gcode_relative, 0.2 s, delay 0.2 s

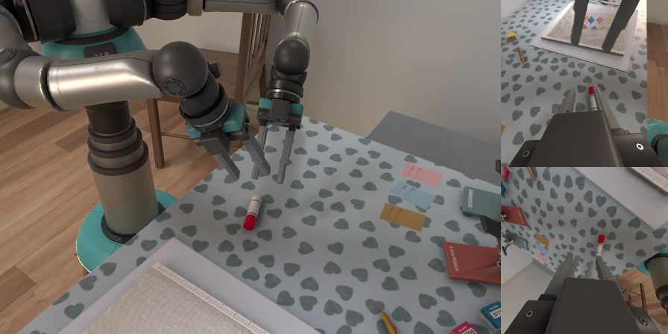R 505 123 164, 0 44 -90, -63 -70 -34, 44. L 469 183 101, 52 -52 -68, -67 -74 5, 36. Camera 998 -148 630, -68 38 -63, 48 87 0

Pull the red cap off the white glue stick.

T2 G91 G1 X-6.8 Y-6.5 Z-28.6 A4.9 B3.7 C0.6 S43.9
